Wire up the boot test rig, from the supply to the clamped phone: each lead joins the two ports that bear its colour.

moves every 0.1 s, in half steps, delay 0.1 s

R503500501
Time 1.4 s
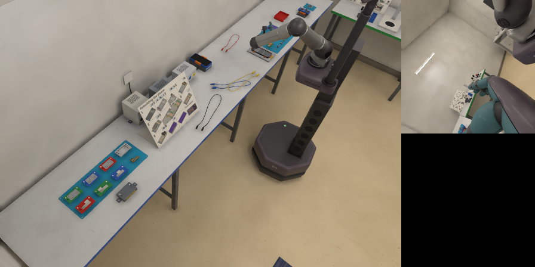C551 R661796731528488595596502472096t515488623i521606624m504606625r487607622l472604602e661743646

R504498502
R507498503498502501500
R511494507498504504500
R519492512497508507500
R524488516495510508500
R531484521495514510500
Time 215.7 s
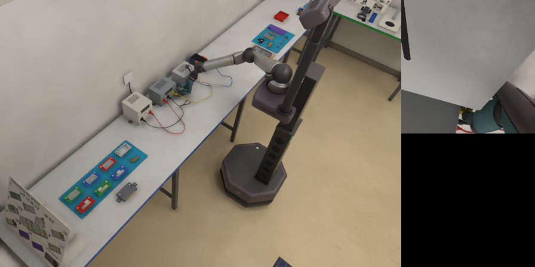C551 R492886643421512440518598495000t512540623i524554626m507557625r490543556l478541551e614825681

hold
hold
hold
hold
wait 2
Rt508538478i494478489m498480488
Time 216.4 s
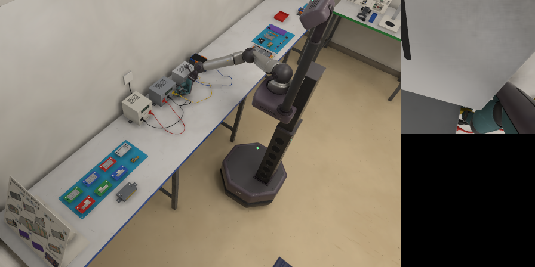C551 R492886643421512440518598495000t512540623i524554626m507557625r490543556l478541551e614825681

Rt502512496i498493498m499494498
Rt500499500i500501500m500501500
Rt500497500i500503500m500503500
Rt500496499i500506499m500505499
Rt502494500i500508499m500506499r500500503l501498503
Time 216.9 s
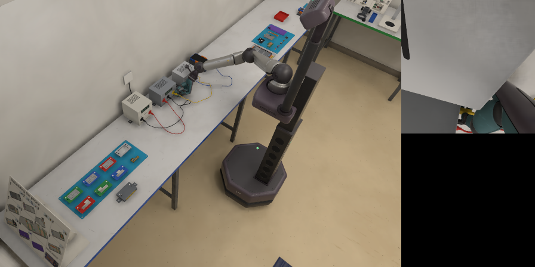C551 R493886643421512440518598495008t512536623i524557626m507561625r490543556l478541551e614825681

Rt502495501i499506499m500503500r500498506l501498505
Ri499502500m500499500r500496505
R504498502t501500501r500498505
R515496502i500499500r500499504l500500502
R531494505r500501503
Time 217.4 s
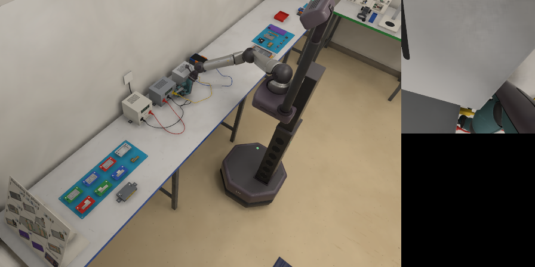C551 R494886643421512440518598495015t514532624i523562625m507562625r490540564l478539557e615825681

R545488508t501500500r500500502l500500502
R553482510
R557468501l500500502
R555456490502498499500
R540452481515492493500l501500501
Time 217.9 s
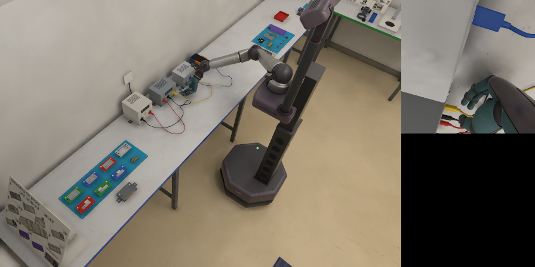C551 R504881644421512440518598496015t515532624i524562625m507562625r490540566l478539559e625820686

R524454474528488488500
R506460468537484484500
R497464464540484485500
R491468461540484485500
R488470458540484485500
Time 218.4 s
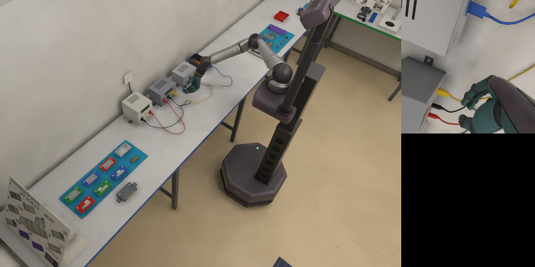C551 R507873637430536438527593524015t515532624i524562625m507562625r490540566l479539559e615797687

R486474457540484485500
R483474457541484487500
R481476458542484488500
R480476459540484490500
R479478457540484490500
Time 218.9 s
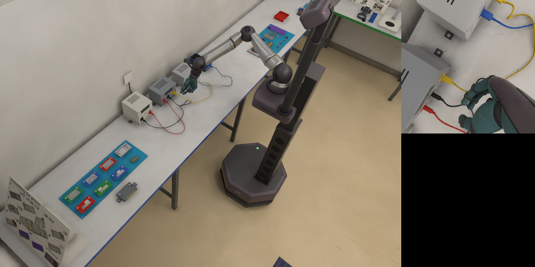C551 R503868628443562446531577555015t515532624i524562625m507562625r490540566l479539559e598779675

R480480456541484491500
R480480456542484493500
R483480457542484493500
R483478457542486493500
R486472457538486493500t500492500i500507500m500507500
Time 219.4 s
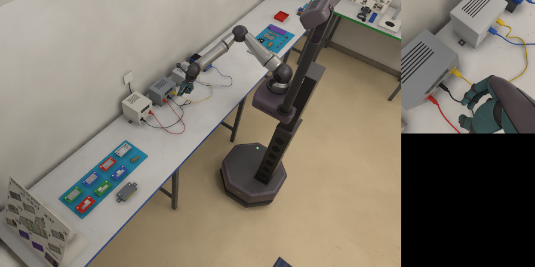C551 R498865619453580463527553581015t515532624i524562625m507562625r490540566l479539559e583770657

R491456466524492493500t500484500i500515500m500515500
R498436478508496493500t500486500
R504416488497500490500
R510400494493502488500
R513390499492502486500
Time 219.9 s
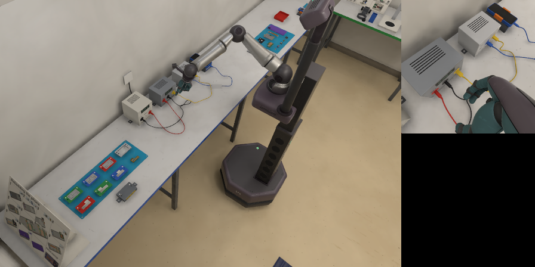C551 R498850614460586468527544586045t515517624i524577625m507577625r490540566l479539559e582762650

R515384502490502487500
R517382508490502487500
R520386509490500487500
R518396510491500489500
R518408510492500491500
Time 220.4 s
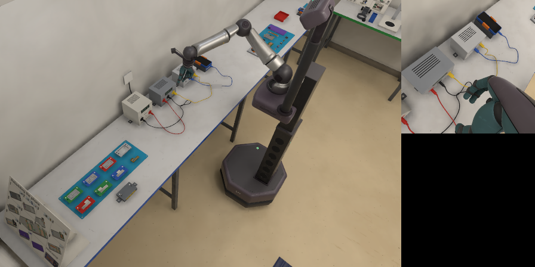C551 R501825615469587462533547582046t515516624i524577625m507577625r490540566l479539559e588752651

R518424510495502491500
R517442508496502493500
R510466505
R507484503
hold
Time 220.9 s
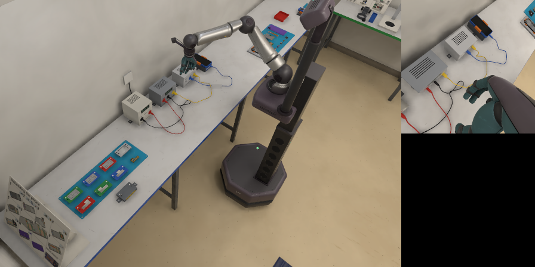C551 R504813616472587460536548580046t515516624i524577625m507577625r490540566l479539559e590749651

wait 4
Rt500499500i500502500m500501500
Rt500493501i500510502m499506501r500500504l500499502
Rt500483501i499519501m499515501r499503528l501498516
Rt500476499i498523499m498523501r497530552l498512539
Rt500480497i498517497m498522499r497559548l493545545
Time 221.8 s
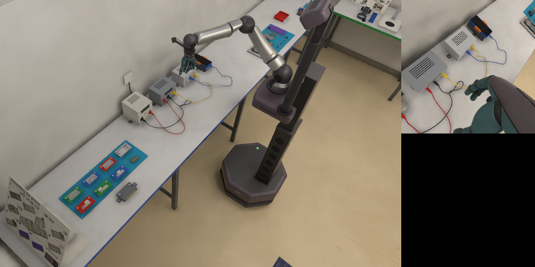C551 R504813616472587460536548580081t515499625i523597626m505593627r489545599l480538581e590748651

Rt500489498r499556524l492562524
Ri499503499l493549501
Rr500516497l499523493
Rl501508496
Rr500505499 B500501500
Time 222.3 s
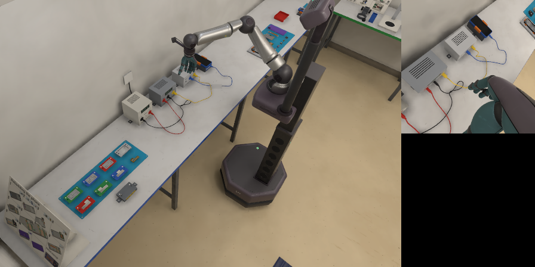C551 R504813616472587460536548580096t515488623i521606624m504606625r487606622l471603603e590748651

B500504500
B500509500
Rl500501500 B501514500
B501519500
B501523500
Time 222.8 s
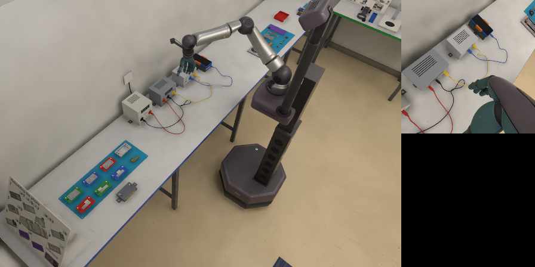C551 R501813612472587460536548580096t515488623i521606624m504606625r488607622l472604602e587748646

B500527499
B500530499
B501534500
B501539500
B501543499
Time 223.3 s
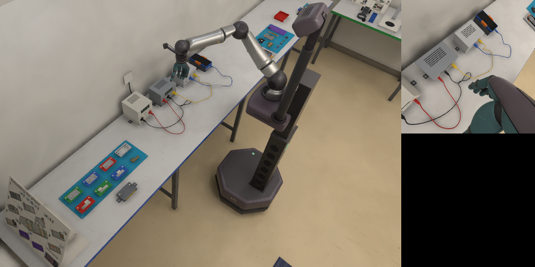C551 R491813598472587460536548580096t515488623i521606624m504606625r488607622l472603603e577748632

B501546499
B501549500
B501552500
B502556499
B502559499
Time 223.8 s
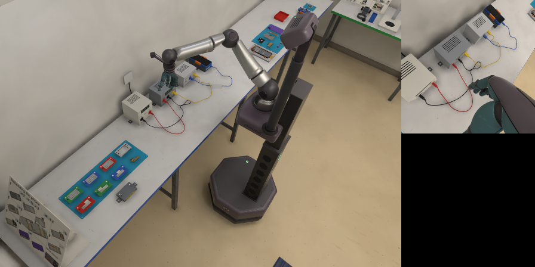C551 R475813576472587460536548580096t515488623i521606624m504606625r488607622l472603603e561748610

B502561499
B501563500
B501565499
B502567499
B502568499
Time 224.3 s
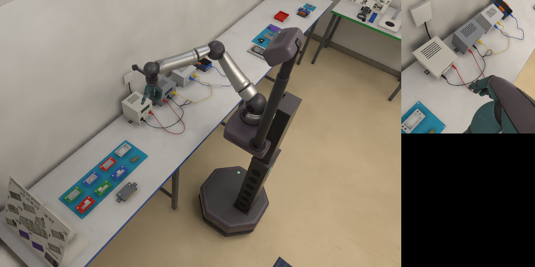C551 R454813548472587460536548580096t515488623i521606624m504606625r488607622l472603603e541748582

B502570500
B502571499
B502571499
B501572499
B501572499
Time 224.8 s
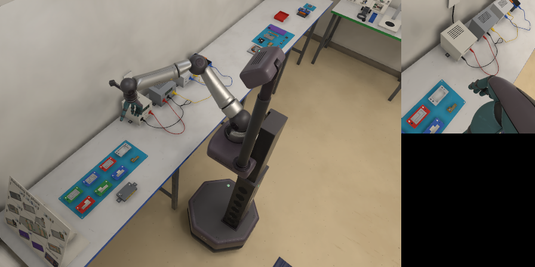C551 R431813517472587460536548580096t515488623i521606624m504606625r488607622l472603603e518748551

B502572499
B502571500
B502571500
B502570499
B502569499
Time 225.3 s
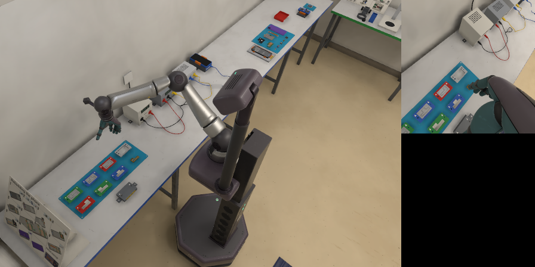C551 R408813486472587461537548580096t515488623i521606624m504606625r488607622l472603603e495748520

B501567499
B501565499
B502563499
B502561499
B501559499
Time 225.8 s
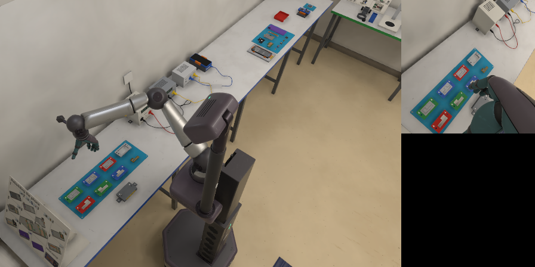C551 R387813458471587461537548580096t515488623i521606624m504606625r488607622l472603603e475748492

B501556499
R504498500 B501553500
B501549500
B501546500
B502542499
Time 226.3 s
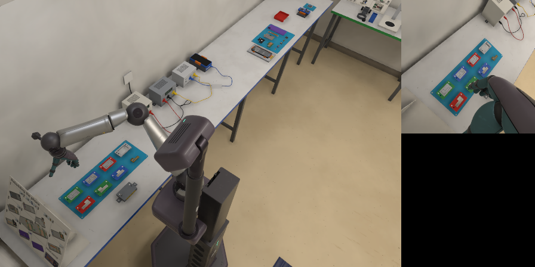C551 R371813435471587461537548580096t515488623i521606624m504606625r488607622l472603603e458748469

B501539499
B501535500
B501531500
B501527500
B500523499
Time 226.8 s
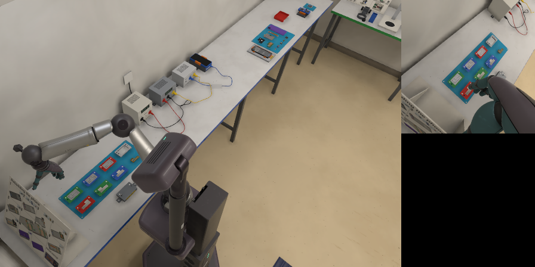C551 R359813420471587461537548579096t515488623i521606624m504606625r488607622l472603603e447748454

B500518500
B500514500
B500509500
B500505500
hold
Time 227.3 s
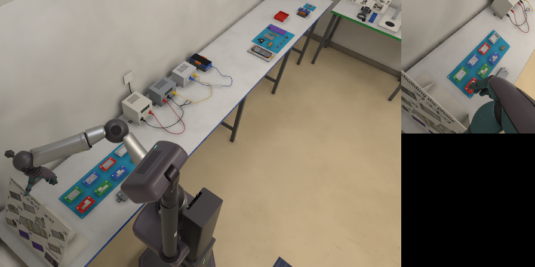C551 R355813415471587461537548579096t515488623i521606624m504606625r488607622l472603603e443748449

hold
hold
hold
R502514492t500510501i500495501m500493500r500494500l500495503
R501530486t500516501i500488501m500487500r500488500l500490505
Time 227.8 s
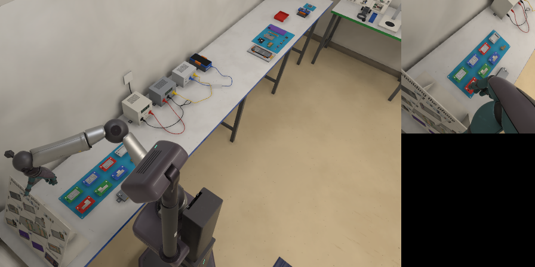C551 R355814415471587461537548579096t515491624i521604625m504604625r488605622l472602604e443749448

R501544478t500514500i500486500m500487500r500488500l500490505
R499550475t500512500i500488500m500488500r500488500l500489503
R496550474t500513500i500488500m500488500r500488500l500489502
R494550475t500514500i500487500m500488500r500488500l500487500
R494550478t500512500i500488500m500488500r500488500l500488500
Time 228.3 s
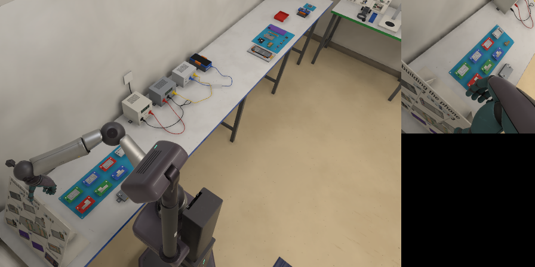C551 R354825410471587461537548579053t515515624i521582625m504583625r488584622l472581609e438753447

R493548476t500510500i500488500m500488500r500488500l500490500
R491546477t500501500i500498500m500499500r500493500l500498500
R490544480t501516496i500491498m500496499r500494500l500498500
R492538484t500503500i500497500m500498500r500496500
R493530488t502516496i500490498m500493499
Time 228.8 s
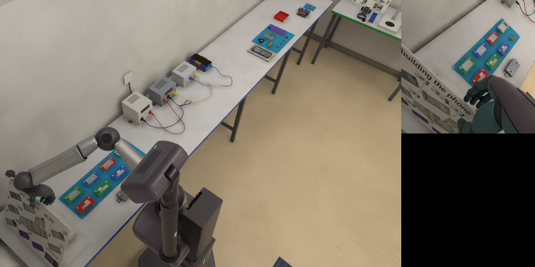C551 R351836405471587461537548579026t515530623i521568624m504573625r488571622l472573609e433759445

R498516492t500494502i500501501m500497501
R501506497t501508498i500496499m500497499
Rt499491502i500504501m500500501
Rt499500501i500498501m500496500r500495500l500495500
hold
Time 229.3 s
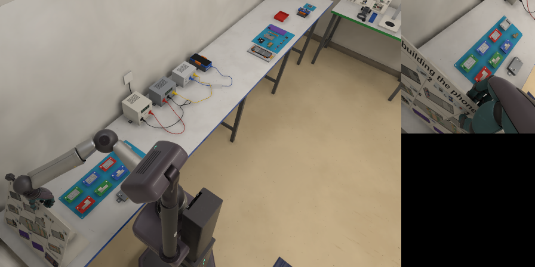C551 R351838404471587461537548579024t515529624i521567625m504568625r488569622l472571609e432760444

Ri500496500m500495500r500495500l500495500
Rt500503500i500494500m500496500r500495500l501495500
Rt500503500m500495500r500495500l501494500
Rt500503500i500495500m500495500r500495500l500495500
Rt500503500i500494500m500495500r500495500l500495500
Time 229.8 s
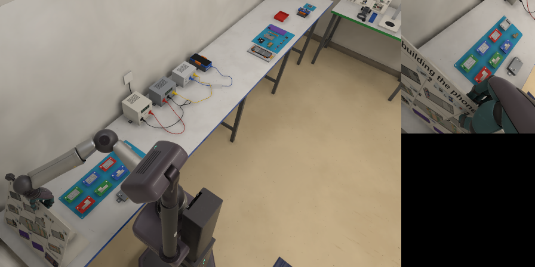C551 R351838404471587461537548579012t515533624i521559626m504560625r488560622l473562609e432760444

Rt500503500i500494500m500495500r500495500l500495500
Rt500504500i500494500m500495500r500494500l500495500
Rt500504500i500499499m500495500r500494500l500495500
Rt500504500m500495500l500496500
Rt500504500
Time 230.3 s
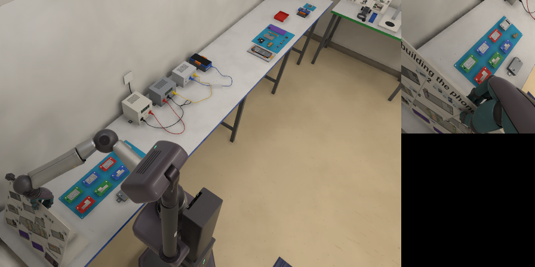C551 R351838404471587461537548579001t515538624i521556626m504553626r488551622l472554609e432760444

Rt500506498i500495499m500498499r500497500l500496500
Rt502522490i499486495m501494496
Rt505535480i498478490m501489493
Rt506539476i498477488m501488493r501493496
Rt505538477i498476488m500487493r501492496l500499500
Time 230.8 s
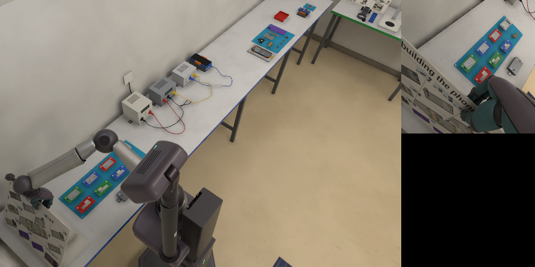C551 R351838404471587461537548580000t516542623i522554625m505552625r487550622l472550609e432760444

hold
R503496501
R503488501
R503476501
R503462501
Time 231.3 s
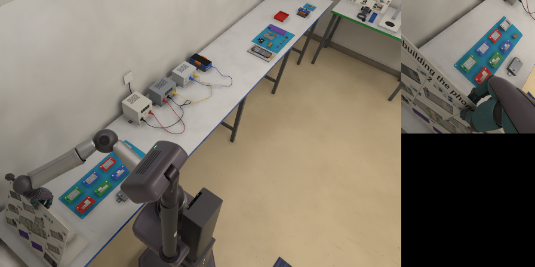C551 R350837404471587461537548580000t516541624i521553625m508551625r487548622l472549609e432760444

R504452500
R504440500
R504428500
R504420502
R506420506
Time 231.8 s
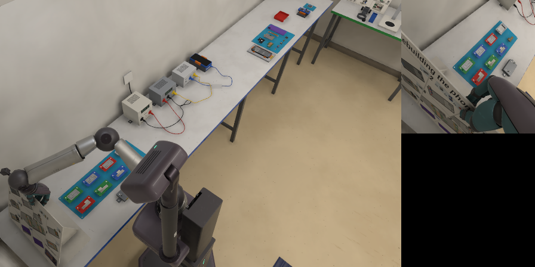C551 R351824404471588461537548580000t517541624i521554625m508551625r487546621l472549609e435754442

R513426518499496498500t504539476m497487492r501496498
R521436531499490498500
R531458547500482500500
R535480554498472501500i499476487m501490495r501497499
R532494553498464501500
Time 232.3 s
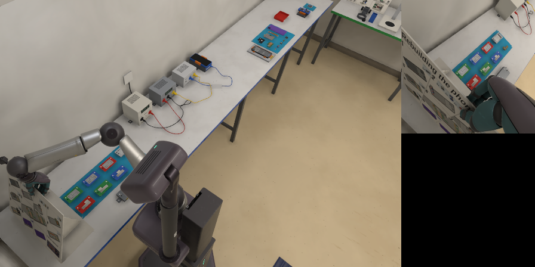C551 R355812411476588458529548583000t517541624i520554626m505550624r487546621l472549609e442748447

R525498545498458501500
R522496536500456500500t503539476m498488493r501498499
R519496531500454500500
R517496527500456500500
R515498524500456500500t502539476i498477488m497486492
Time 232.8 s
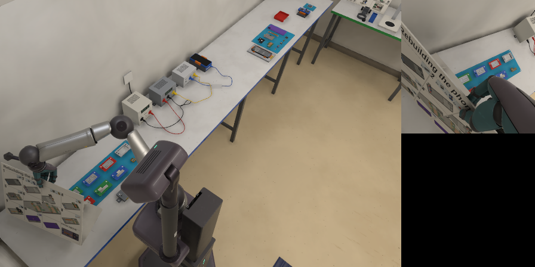C551 R360812419492588452500548588000t518541624i521553625m508551625r488546621l472549609e448749455

R511498519498456501500
R510498517498454501500m498488493r501497498
R509496515498454501500m501492495
R508496514500456500500
R507496512500456500500t501539476m498488493r500499499
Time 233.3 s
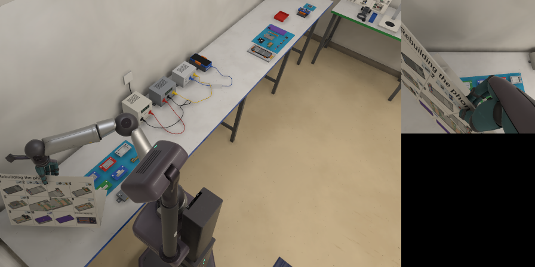C551 R362812423509587452469548582000t518541624i522554625m505550624r489546621l472549609e451751460

R506496510500456500500m500490494r500498499
R506498510498456501500
R505498509498456501500m498487492
R505496509498456501500
R504496507500456500500m499489493r501497498
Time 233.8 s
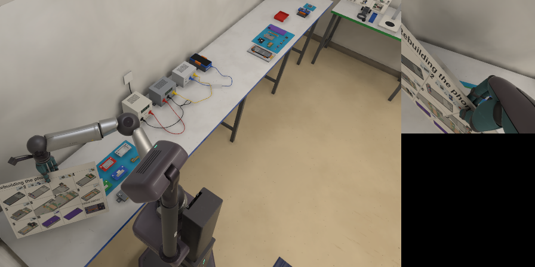C551 R364812426526587459440548564000t517541624i522554625m502549624r488546621l472549609e452755463

R506498506500454500500t501539476m502494497
R505496504500454500500
R505496504500456500500r500499500
R505496504500458500500m501492496
R505498504498472501500
